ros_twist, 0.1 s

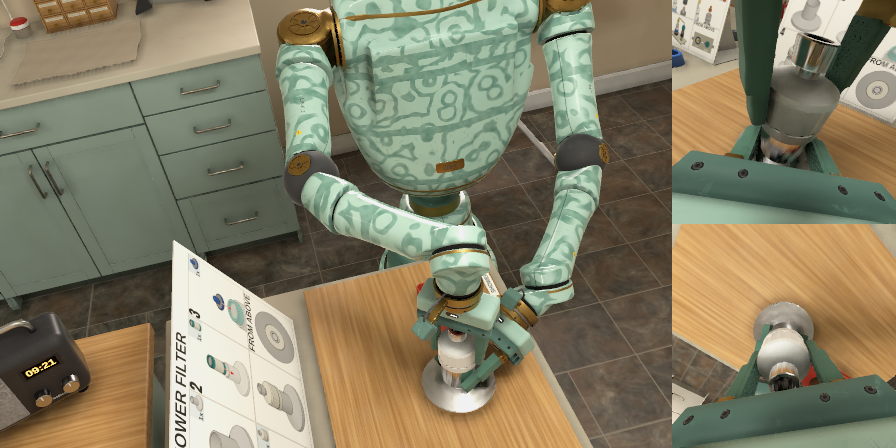R 586 -116 112, 0 -1 -100, -60 -80 1, 60. L 589 -121 57, 38 -85 -36, -91 -40 0, 54. Base. Camera 1180 -287 947, -75 2 -67, 15 98 -14

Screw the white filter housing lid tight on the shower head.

right_twist: {linear: {x: 0.004, y: 0.008, z: 0.001}, angular: {x: 0.01, y: -0.01, z: -2.06}}
right_gripper: {position: 0.050}
left_twist: {linear: {x: 0.000, y: 0.000, z: 0.000}, angular: {x: 0.00, y: 0.00, z: 0.00}}
left_gripper: {position: 0.044}
cmd_vel: {linear: {x: 0.000, y: 0.000}, angular: {z: 0.00}}
